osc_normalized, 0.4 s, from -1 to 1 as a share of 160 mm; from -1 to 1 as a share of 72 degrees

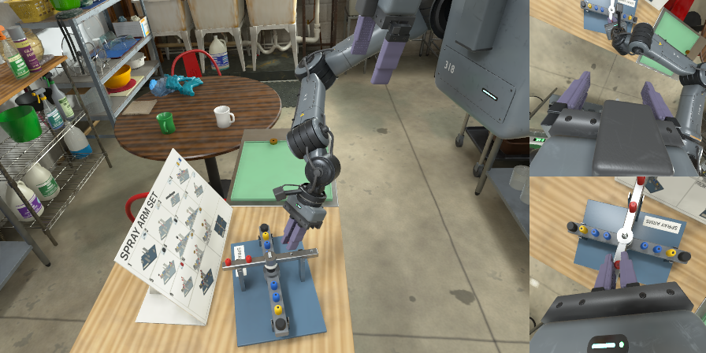R 462 23 1012, 44 22 -87, 43 -90 -1, 14. L 306 25 1454, 15 -13 -98, 1 -99 13, 94. Base. Camera 538 587 1687, -4 -78 -63, -99 12 -8

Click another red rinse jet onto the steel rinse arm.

[0.016, 0.033, -0.054, 0.001, -0.001, 0.006, 1.00, 0.000, 0.000, 0.000, 0.000, 0.000, 0.000, -1.00, 0.000, 0.000, 0.000]
